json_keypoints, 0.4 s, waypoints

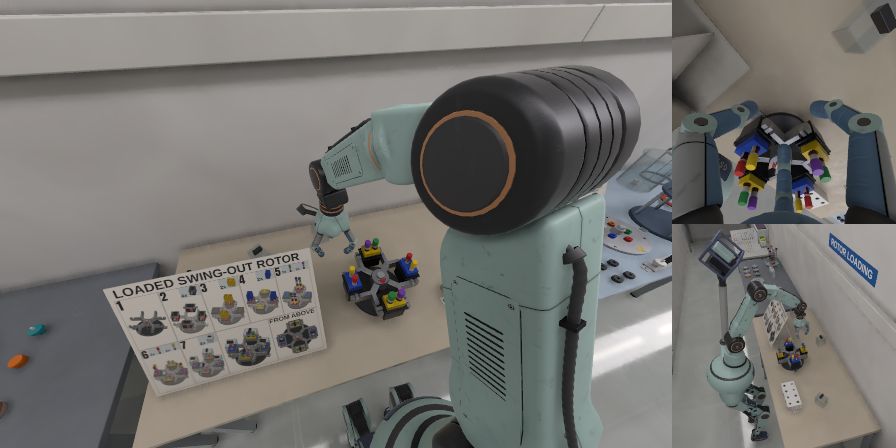R 448 86 156, 0 -1 -100, 38 -92 1, 67, tips 0 -42 147, 36 21 146, -35 21 146. Base. Camera 52 188 683, 66 -18 -73, -27 -96 0
{"arm": {"points": [447.5, 87.8, 276.4, 431.1, 126.2, 155.8, 464.5, 46.0, 157.0], "thumb": [0.0, -41.6, 146.5], "index": [36.1, 20.8, 146.2], "middle": [-35.5, 20.7, 146.2]}, "base": [0.0, 0.0, 0.000]}

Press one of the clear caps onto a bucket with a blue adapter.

{"arm": {"points": [502.9, 218.3, 256.4, 494.9, 261.4, 136.4, 511.9, 175.0, 136.5], "thumb": [0.0, -41.7, 146.4], "index": [36.6, 21.1, 146.1], "middle": [-35.9, 21.0, 146.1]}, "base": [-0.1, 0.1, 0.000]}
